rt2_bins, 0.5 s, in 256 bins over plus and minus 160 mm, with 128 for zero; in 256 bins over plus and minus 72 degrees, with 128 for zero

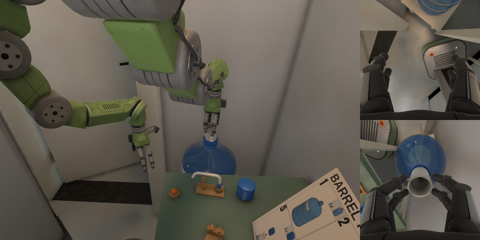R 582 9 103, 0 0 -100, 89 45 0, 51, tips 19 -34 146, 18 34 146, -18 34 146, -18 -34 146. L 330 198 -24, 0 0 -100, -32 -95 0, 126, tips 18 74 147, 18 -74 147, -18 -74 147, -18 74 147. Base. Camera -76 -430 636, 61 58 -54, 69 -73 -1

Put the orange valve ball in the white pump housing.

0 80 139 156 128 128 139 149 128 128 128 128 128 128 128 128 128 128 128 128 128 128 128 128 128 128 0 128 128 128 128 128 128 128 128 128 128 128 128 128 128 128
